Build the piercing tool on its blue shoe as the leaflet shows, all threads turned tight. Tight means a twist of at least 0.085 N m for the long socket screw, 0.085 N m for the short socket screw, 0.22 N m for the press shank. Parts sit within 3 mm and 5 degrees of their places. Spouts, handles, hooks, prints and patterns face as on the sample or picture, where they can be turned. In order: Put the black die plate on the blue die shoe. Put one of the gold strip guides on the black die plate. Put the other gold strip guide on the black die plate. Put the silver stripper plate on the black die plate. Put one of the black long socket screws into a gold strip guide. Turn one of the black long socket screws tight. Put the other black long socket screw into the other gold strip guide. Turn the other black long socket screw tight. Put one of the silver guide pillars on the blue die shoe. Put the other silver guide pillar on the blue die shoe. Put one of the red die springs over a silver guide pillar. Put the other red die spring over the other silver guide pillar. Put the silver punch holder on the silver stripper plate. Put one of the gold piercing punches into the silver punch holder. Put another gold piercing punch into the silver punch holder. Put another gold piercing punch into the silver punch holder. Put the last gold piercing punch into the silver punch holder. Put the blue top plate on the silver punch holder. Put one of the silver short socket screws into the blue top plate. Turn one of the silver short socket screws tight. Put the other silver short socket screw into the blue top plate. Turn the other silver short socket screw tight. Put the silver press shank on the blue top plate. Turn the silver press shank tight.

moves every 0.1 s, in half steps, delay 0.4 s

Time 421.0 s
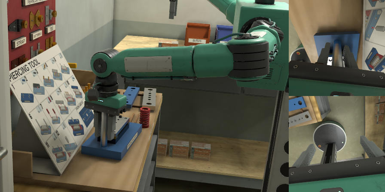C518 R534560714500600500515500599110e574525796 L478624525500600500411500546032e565553496

L499410504
L492432519496504502500
L479460539493508503500
L468476561491510503500e450468524
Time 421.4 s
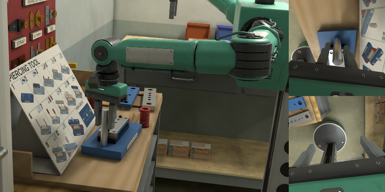C518 R534560714500600500515500599110e574525796 L478611525500600500411500546032e567552495

L463480579489510505500e439458533
L465480590490512508500
L470480593491512506500
L471480596493512507500
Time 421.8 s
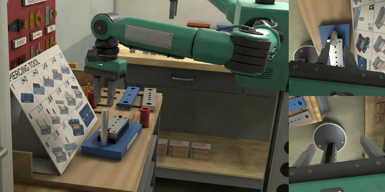C518 R534560714500600500515500599110e574525796 L475599531498600497413500549032e560547498

L471480596492512509500
L474480596490514508500
L474480596490514508500e439466558
L471480596492514509500e440464563
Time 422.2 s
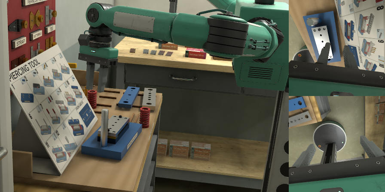C518 R534560714500600500515500599110e574525796 L466595550494599489418501557032e547539507

L469480595492516509500e442468567
L466484596492516509500e443472573
L463486593490518510500
L455488591492518512500
